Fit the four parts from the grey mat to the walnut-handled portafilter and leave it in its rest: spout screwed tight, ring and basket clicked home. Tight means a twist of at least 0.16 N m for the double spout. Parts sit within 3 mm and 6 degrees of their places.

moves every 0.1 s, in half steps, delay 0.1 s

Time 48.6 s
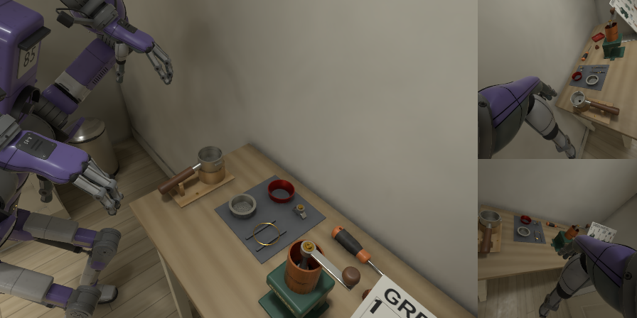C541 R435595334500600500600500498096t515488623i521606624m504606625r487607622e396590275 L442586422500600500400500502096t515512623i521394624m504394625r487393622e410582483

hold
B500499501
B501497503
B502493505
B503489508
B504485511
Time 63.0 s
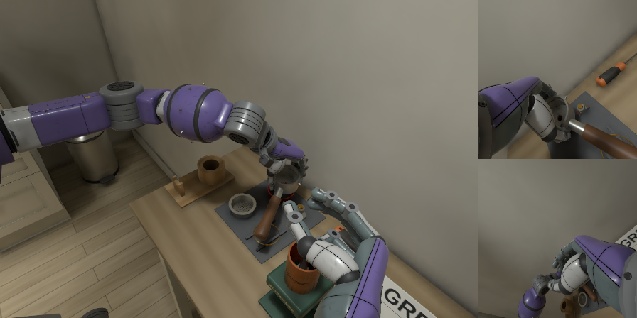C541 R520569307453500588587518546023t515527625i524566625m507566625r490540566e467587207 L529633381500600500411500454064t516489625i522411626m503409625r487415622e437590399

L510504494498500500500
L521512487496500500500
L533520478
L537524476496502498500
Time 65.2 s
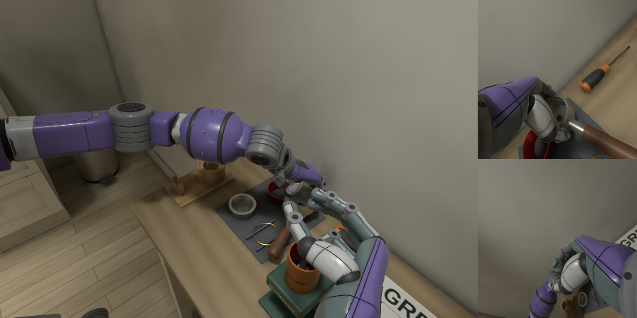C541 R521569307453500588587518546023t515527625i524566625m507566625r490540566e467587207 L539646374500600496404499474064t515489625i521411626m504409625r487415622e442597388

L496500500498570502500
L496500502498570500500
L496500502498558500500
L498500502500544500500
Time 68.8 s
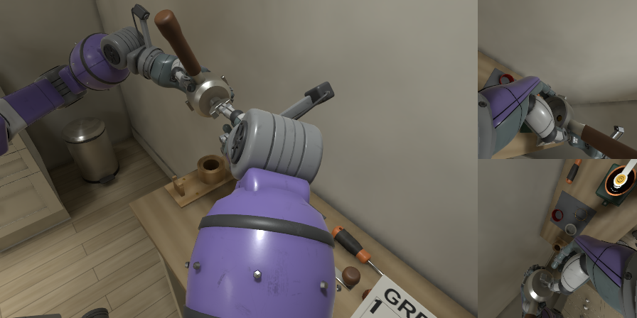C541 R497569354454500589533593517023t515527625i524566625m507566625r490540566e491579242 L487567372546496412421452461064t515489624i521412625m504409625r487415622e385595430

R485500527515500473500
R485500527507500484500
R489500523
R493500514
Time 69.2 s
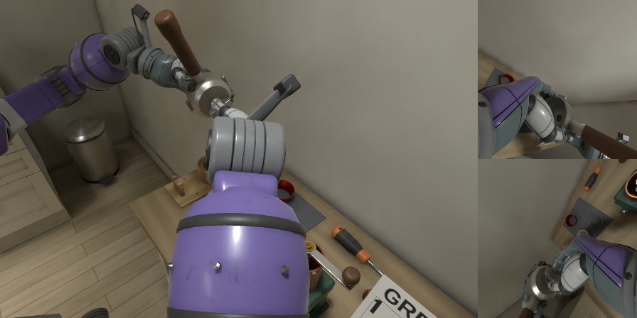C541 R494570359454500589544587523023t515527625i524566625m507566625r490540566e492580244 L487567372546496412421452461064t515489624i521412625m504409625r487415622e385596430

hold
hold
Lt507450483i498530496m501517498r501507499
Rt500504499i500498500m500498500
Rt500506499i500495500m500496500 L498498500498500502500
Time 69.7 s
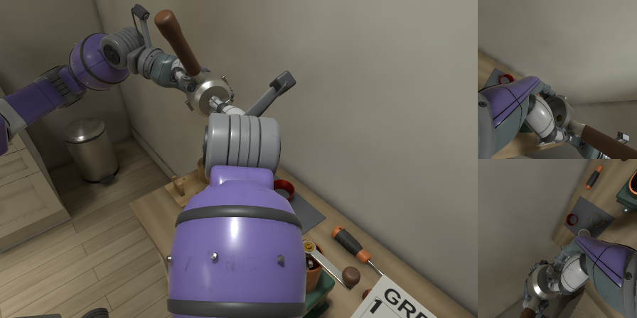C541 R493570360454500589544587523023t515528625i524566625m507566625r490540566e492580245 L487567372546496412421452461064t515489624i520412625m504409625r487415622e385596430

R500500500500500502500t500506500 L498498500498500506500
Ri500495500m500496500
Rt500498500i500495500m500496500 L500498500
R500500500498500502500i500495500m500496500
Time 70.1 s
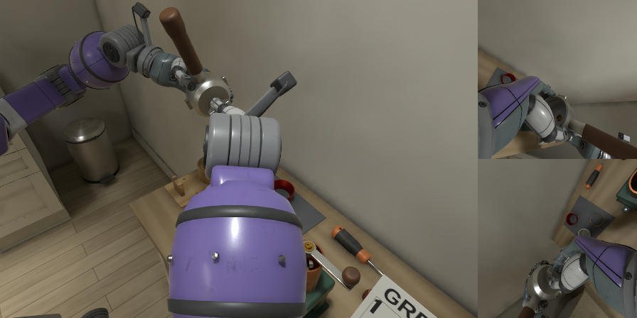C541 R493569360454500589543587523014t515532625i524560625m507561625r490540566e492580245 L487567372547497412423450461064t516489624i520411625m503409625r487415621e386595430

R500500500496500508500i500499500m500496501 L500498500500500496500
R498498500489500523500i500501500m500495501 L500498500504500490500
R498498500482500537500m500495500 L498498500509500484500
R498498500473500553500t501506499i499496499m499497498e508482534 L498498498513500473500
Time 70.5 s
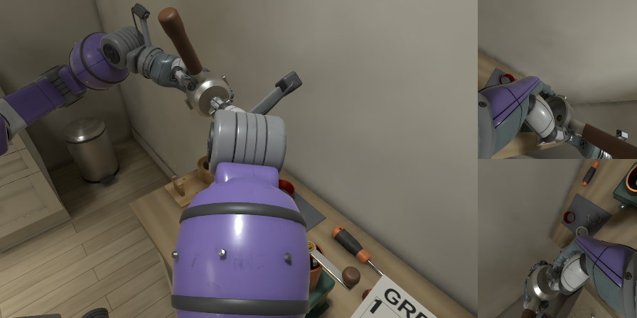C541 R494570360454500589534593518014t515529624i524559626m507557627r490540566e493579248 L487567372546496411420454460064t516489624i520411625m503409625r487415621e385596430

R498500500465500566500t502519494i498489496m499491494r500500498 L498500498516500467500
R498500500469500562500t504530488i497484494m498485491r500500497 L498500498515500471500
R498500500474500549500t504532486i497485493m498482490r500500497 L498498500511500477500t503450483r501507500
R498500498485500527500r500500497 L498498500505500488500
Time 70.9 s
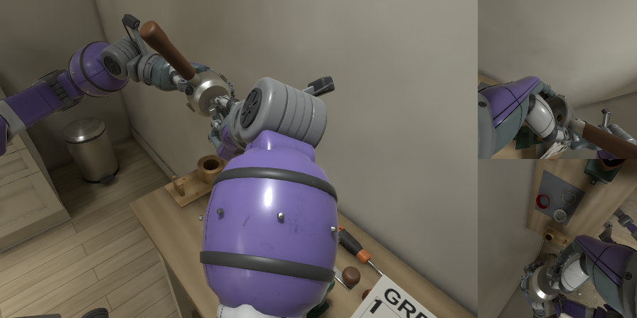C541 R493570360455500589492600496008t514533624i523555625m506557626r490540564e494576256 L487567372546497411413476457064t517489624i520411625m503410625r487415621e382599430

Rr500500497
R500498500500500502500i498486494r500500497
R502498500r500500497
Rt504524491i498490496m495485492r500501497
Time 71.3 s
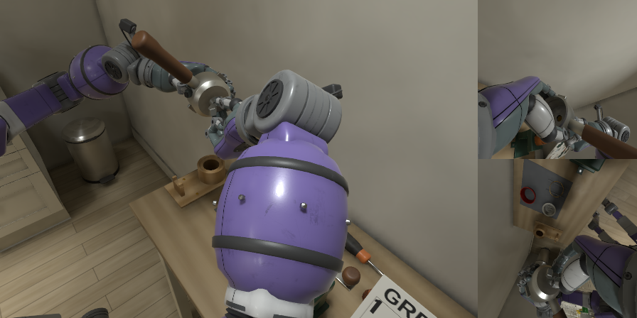C541 R493570360454500589484598492008t514533624i523554624m510557626r490540560e495576257 L487567372545497411413480456064t515489624i520411625m503409625r487415621e382599430

R502500498502500498500t502516495i498494498m496488495r500500498
R504500492504500496500t501506498i499498499m499496498r500500501 L498498498498500502500
R507500486506500492500t500499500i501500500m503500500 L500498500496500508500
R511500477511500477500t500499500i501501500m502502500 L502498502487500525500
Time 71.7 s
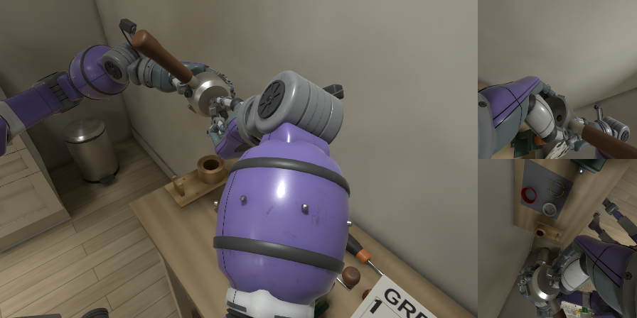C541 R493569359454500589486599493010t514531624i523556625m508558626r490541558e494577255 L487567372546496411413478456064t515489624i520411625m503409625r487415622e382599430

R513500475520500459500t500498500m501502500r500500501e490500450 L502498504478500541500
R511500479533500436500t500497500i500502499m501503500e485508437 L502500500467500564500
R507500488542500418500t500495500i500507500m500507500r500500502 L504498502458500582500
R504500494546500410500t500497500i500508500m498507499r500500504 L504500502454500590500
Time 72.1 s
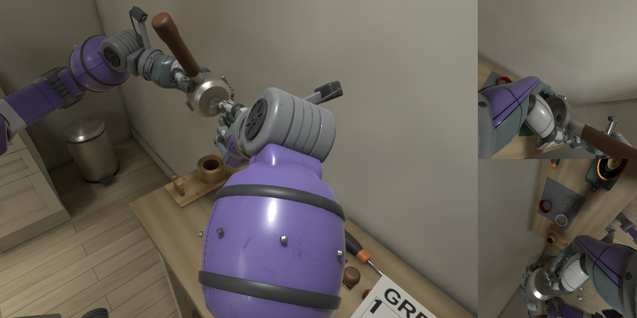C541 R496570355454500589521597511014t514529624i524557624m510560626r490541560e492579244 L487567372547496412427442464064t515489624i520411625m503409625r487415622e388593430

R502498498548502408500t501499501i500507501r500500504 L504502502452500592500
R498498502548500408500m497502500r500500504 L504502500452502592500
R496498506548500408500m498500500 L502502498454502592500e559458481
R493500512540500424500e489528479 L502500498462502576500t503451484m503518498
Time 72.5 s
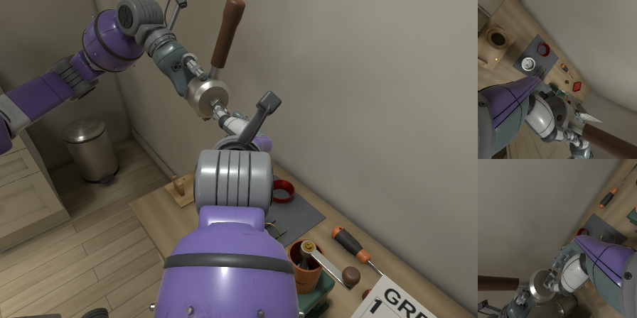C541 R496569355454500589574555538023t515527625i524565625m507566625r490540565e488587234 L488568373548498413482402493064t517489624i520411625m503409625r487415622e401585426

R489500519529500447500r500500501e498522498 L500500500473500553500
R487500523517500469500 L500500500483500531500
R489502523507500486500 L500500500493500514500t500451484i499531496r502507499
R493498512504500496500
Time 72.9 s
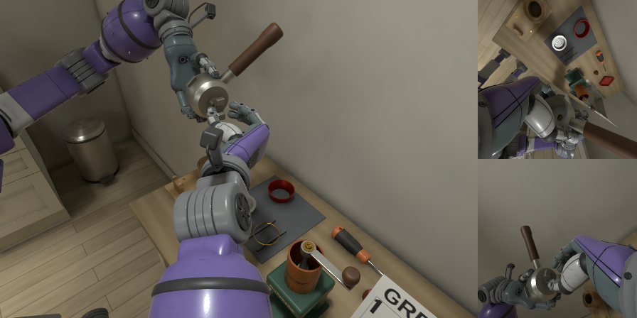C541 R494569359454500589587519545023t515528625i524565625m507566625r490540566e489590235 L488569373549499413517402510064t518489624i520411625m504409625r487416622e406583424

hold
hold
hold
Rt500504500i500497500m500497500 L502500500504502492500t499451484
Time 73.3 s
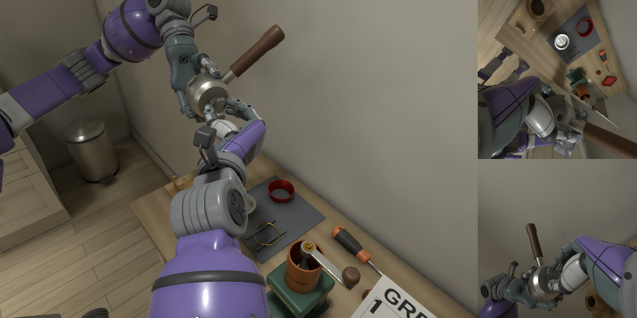C541 R494569360454500589587517546023t515528625i524565625m507566625r490540566e489591236 L488569373549500413518402510064t518489624i521411625m504409625r487415621e406582424

R500502500t500506500i500495500m500495500 L502500500507504486500
Rt500506500i500495500m500495500 L500498500505502488500
R500500500498502502500t500506500i500495500m500495500
Rt500501499i500495500m500495500 L500498500500500496500
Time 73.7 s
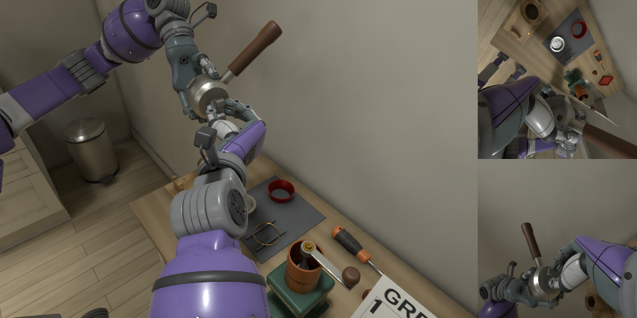C541 R494569360454500589587517545014t515532625i524560625m507562625r490540566e489591236 L488569373547499412511401507064t516489624i521411625m504409625r487415621e406583425

R500500500496500506500t500500499i500495500m499500500 L500498500504500492500
R500500500489500525500i500494500m500500499 L500496498513500475500
R500500500478500545500i500494500 L500494498522500455500
R498500500465500566500t501508498i499497499m500495498 L498494500533500432500
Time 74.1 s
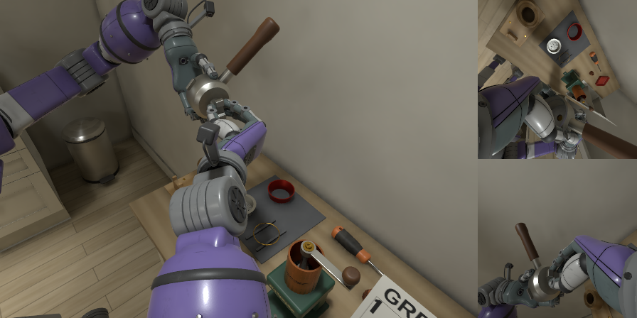C541 R494569360455499589585531543013t514530625i524555626m507562626r490540566e489588237 L489568372547499412499400500064t516489624i521411625m504409625r487415621e403584426

R498500502456498582500t503521493i498493496m499488495r500500498e514454531 L496494500542500416500
R496500500452498592500t505533487i496488494m498483493r500500497 L496492500548500408500
R496500500452500592500t506534485i496485493m499482492 L496492500546500408500
R498500498452500594500i496485493m499483492r500500497 L494496498548500406500
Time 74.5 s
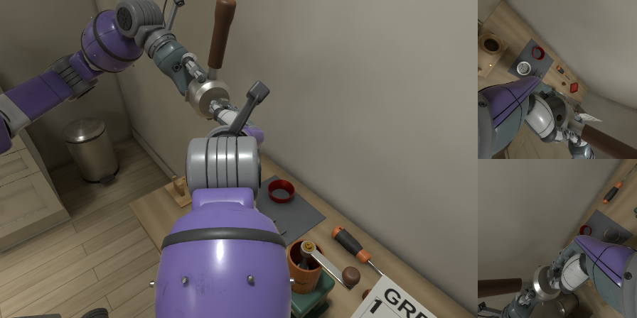C541 R494570360454500589550583526009t514533624i523555625m506560625r490540564e492580245 L488567372546499411444422472064t513489624i521411625m504409625r487414621e391591429

R498500500454498590500i497483492r500500497 L492496498546500410500
R498498498460498576500 L492498498538500424500
R498498498469498558500r500500497 L494498498527500443500
R500498498483500531500 L498500500514500467500e484512501
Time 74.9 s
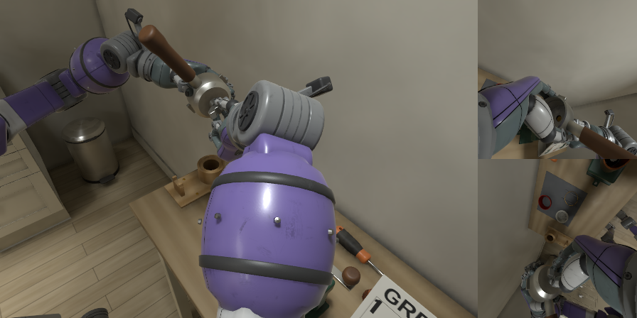C541 R493570360454500589493600496008t515534624i525555625m506560625r490540561e495577256 L487567372545499411413477456064t511489624i521412625m504409625r487414621e383600429

Re500496504 Lt507451484m501518498r502508500
Ri494484492r500501498 L500498500
hold
R500502498t503524490i496487494m499488494
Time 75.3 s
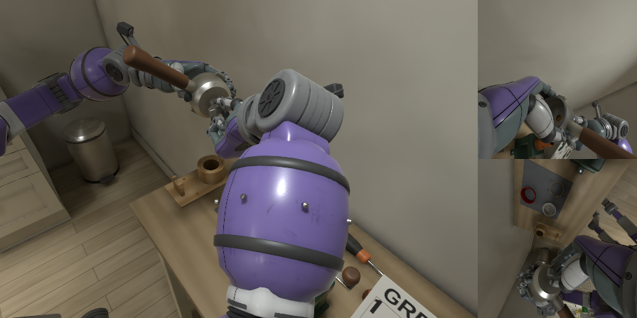C541 R493569360454500589485598492008t515534624i525555625m506560625r490541558e495576257 L487567371545498411411488456064t512489624i521412626m504409625r487413622e382600430

R502502492502500498500t501508497i501494498m500496498r500499501 L500500502498500504500t508450484i498529496
R507500486504500492500t500499500i503499500m501501500 L502498502496500508500
R513500477513500477500t499499500i502500500m501502500 L502498502487498523500
R515498473522500459500t499498500i501500499m500503500 L502498504478498541500
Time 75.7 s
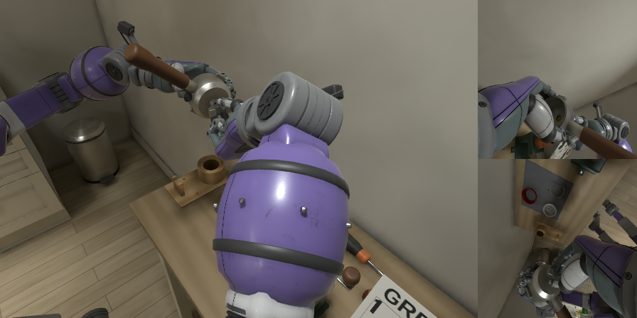C541 R494570359454501589489599494011t516532624i525557626m506560625r490540558e494577254 L487567371545499411412483456064t512489624i521412625m504409625r487414622e383599430

R511500479533500436500t500497500i500501499m500504500 L504498502467500566500
R507500488542500416500t500494500i500506499m500506500r500500501e483520435 L506500502458502584500t508451484i498530496
R504500494548500408500t500496500i499509500m500504500r500500504e479524431 L506500502452500592500
R502498498548500406500m500502500r500500505 L504502500452500594500
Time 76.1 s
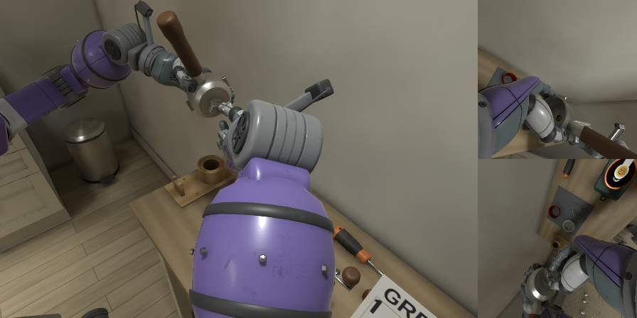C541 R496570355454500589536591518019t515529624i526560625m506565625r490540559e491581241 L488567372546498411433434467064t514489624i521411625m504409625r488414622e391592429

R498498502548500406500i499504500r500500505 L502502500452500594500
R496500506548500410500i499501500r500500504 L502504500454500590500
R493500512539500428500 L502502500463500572500
R489500519529500447500e498524500 L502502500473502553500
